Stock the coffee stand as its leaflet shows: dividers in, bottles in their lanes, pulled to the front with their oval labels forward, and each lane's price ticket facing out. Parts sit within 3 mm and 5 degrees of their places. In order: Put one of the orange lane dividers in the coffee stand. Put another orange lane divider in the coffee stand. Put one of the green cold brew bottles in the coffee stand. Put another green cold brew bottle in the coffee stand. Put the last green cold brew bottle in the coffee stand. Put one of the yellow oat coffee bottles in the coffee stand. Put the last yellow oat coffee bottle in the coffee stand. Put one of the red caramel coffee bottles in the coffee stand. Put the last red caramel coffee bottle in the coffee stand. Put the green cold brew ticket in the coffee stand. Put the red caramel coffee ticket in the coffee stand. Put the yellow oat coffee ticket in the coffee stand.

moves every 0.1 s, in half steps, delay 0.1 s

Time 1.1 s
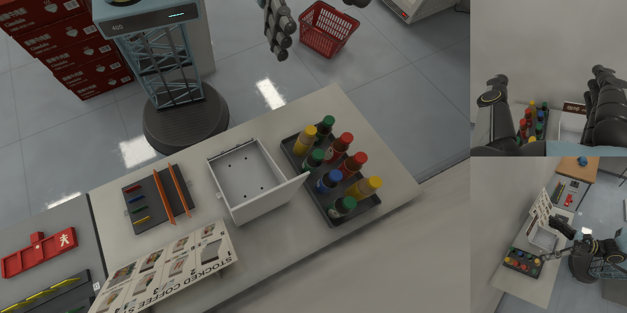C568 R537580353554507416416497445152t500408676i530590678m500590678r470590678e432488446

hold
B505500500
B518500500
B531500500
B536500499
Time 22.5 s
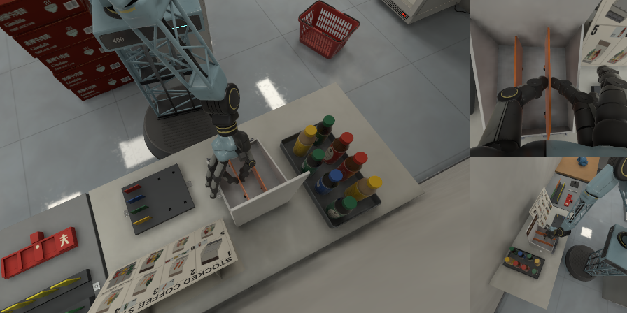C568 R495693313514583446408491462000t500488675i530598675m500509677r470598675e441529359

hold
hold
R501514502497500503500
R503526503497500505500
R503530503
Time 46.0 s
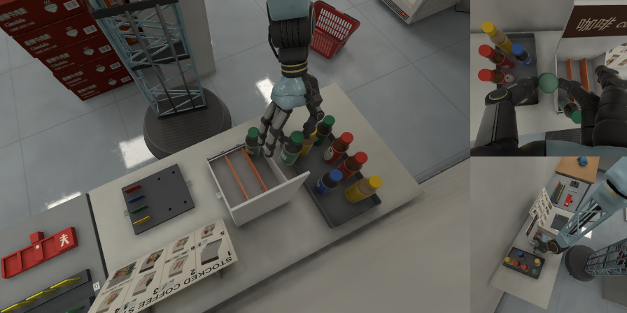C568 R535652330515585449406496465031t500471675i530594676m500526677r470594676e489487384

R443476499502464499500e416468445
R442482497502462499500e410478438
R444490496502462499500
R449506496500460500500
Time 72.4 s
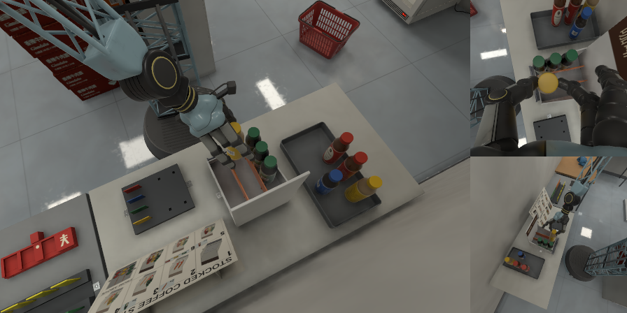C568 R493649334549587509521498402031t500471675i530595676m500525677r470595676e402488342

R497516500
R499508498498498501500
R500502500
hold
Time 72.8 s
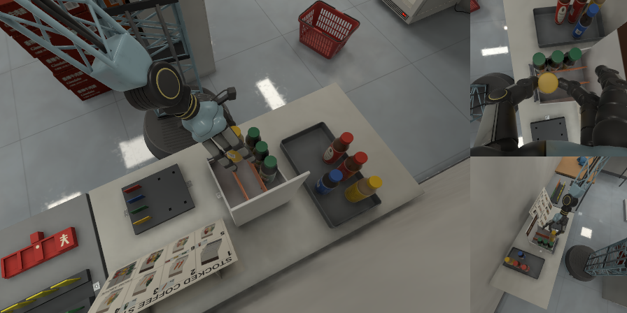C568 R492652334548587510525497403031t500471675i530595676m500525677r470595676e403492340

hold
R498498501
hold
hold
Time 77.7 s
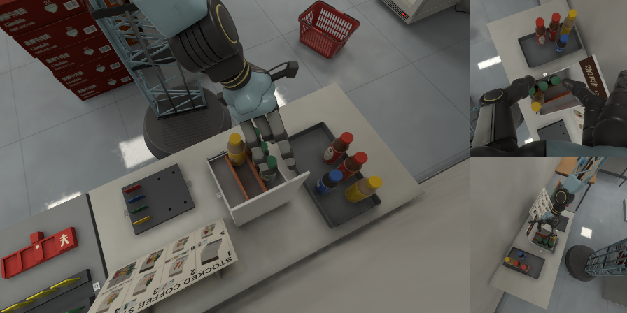C568 R522630328546589499502498400052t500462675i530625657m500537678r470624658e429471357

R623530465497518503500e612546507
R625530464498518501500e612548514
R622530467498518501500e609552517
R617528468497518503500e606554522
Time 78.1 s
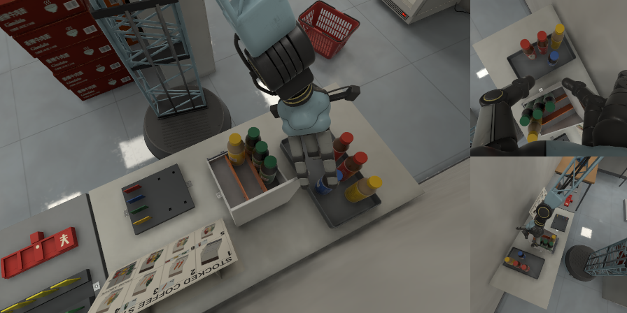C568 R549636320544590494489499401052t500462675i530625657m500537678r470624658e453482358

R617528468497518503500
R619530466497518503500
R620532465498518501500
R618534465498518501500
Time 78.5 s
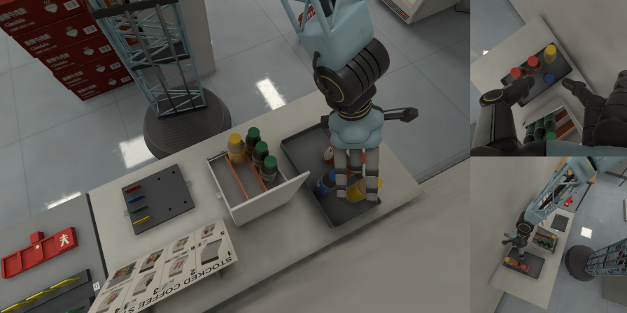C568 R575642313540591488476498403052t500462675i530625657m500537678r470624658e476495364

R605542468497518503500
R583558476497516503500
R558574485497514500500
R531588490497510500500
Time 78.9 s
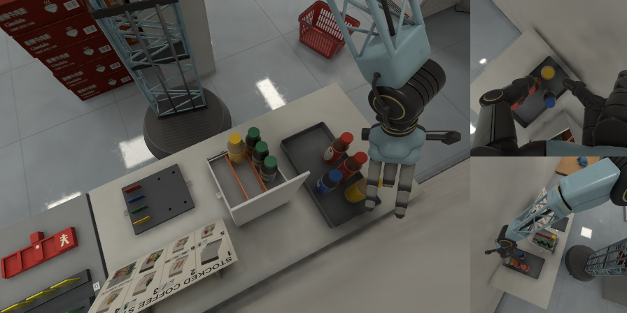C568 R596653307536592484465498406052t500462675i530625657m500537678r470624658e496515372

R510584494497508500500
R500562497
R499534498499504498500
R497516500
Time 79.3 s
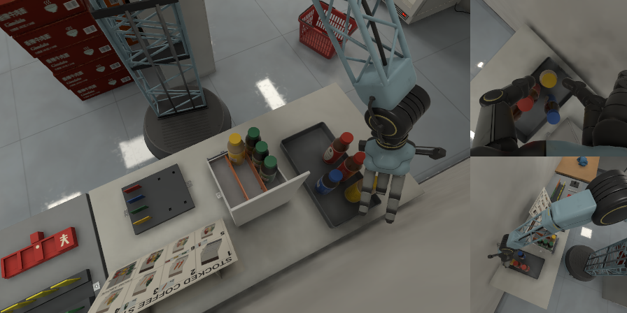C568 R599668306535592482460497408052t500462675i530625657m500537678r470624658e503532373

R497506500
hold
hold
R499500498
hold
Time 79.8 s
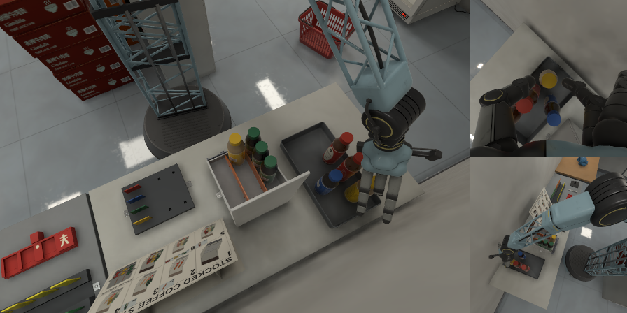C568 R598669305536592481459497409052t500462675i530625657m500537678r470624658e503533374

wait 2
R499512498
R497526497
R496540495498500501500
R497544497497500500500
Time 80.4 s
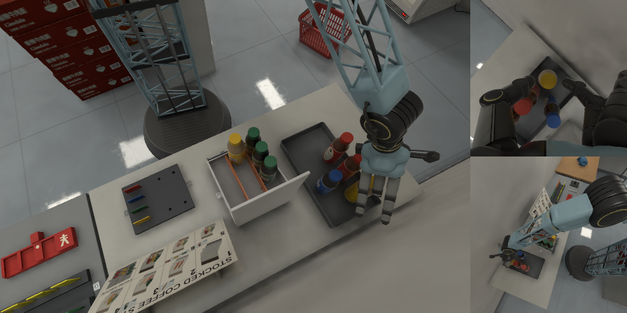C568 R598672305535592481459497409052t500462675i530625657m500537678r470624658e503536373

R499538498
R497528500
R499514498
hold
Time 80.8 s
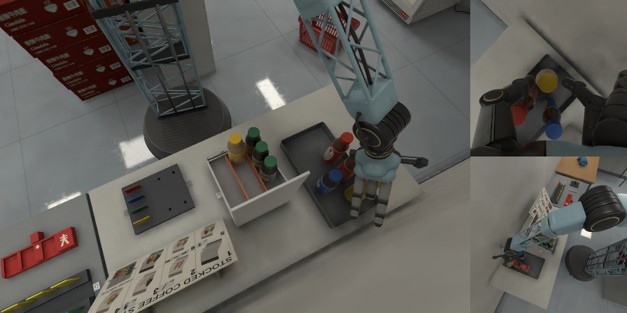C568 R598680304535591480459496409052t500462675i530625657m500537678r470624658e504543373

hold
hold
Rt500501501m500498500r500501499
Rt500504500m500495500
Rt500508500m500491500
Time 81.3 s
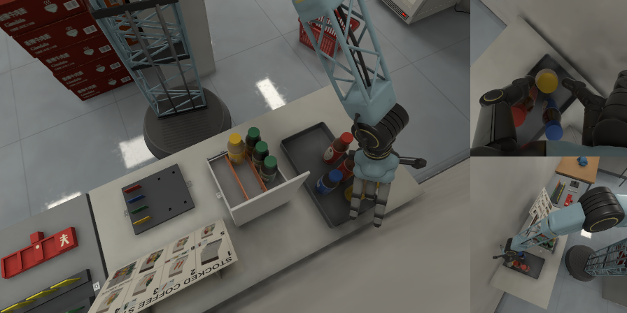C568 R598681304535591480459496409051t500462676i530625657m500536678r470623658e504543373

Rt500511500m500489500
Rt500503500m500496499
Rt500509498i500496503m500487496r500499501
Rt500515495i500493506m500477491r500496504
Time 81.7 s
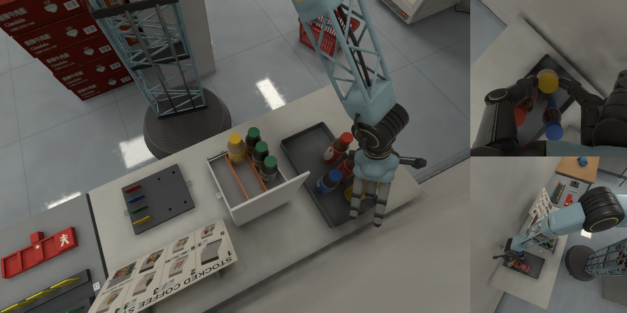C568 R598681305535591480459496409035t500469676i530625657m500527678r470623659e504543373

Rt500520493i500493506m500471488r500492506
R498496501i500492506m500473489r500491507
R498486501t500521493i500492506m500471489r500492506
R500472500i500492506r500492505
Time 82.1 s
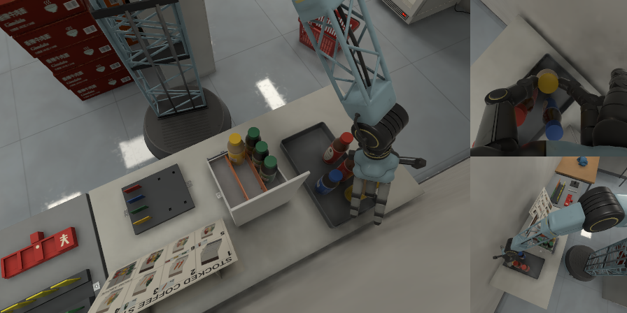C568 R598681305535591480459496409031t500470675i530615665m500525677r470614666e504543373

R500450500i500492505r500492505
R498430501i500492505m500470488r500493505
R500412500500498500500i500493504r500492505
R497404500501496502500i500492504r500495503
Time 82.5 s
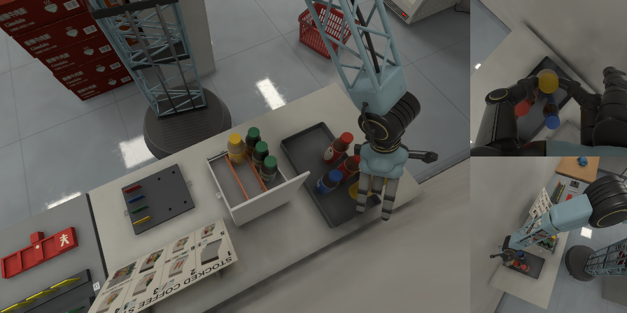C568 R598670305536591480459496409031t500471675i530606671m500525677r470606671e503535373

R494396500501494502500r500501499
R489394502500494500500i500494503r500501499
R474404507500490500500i500495502r500499500
R460418508503486500500
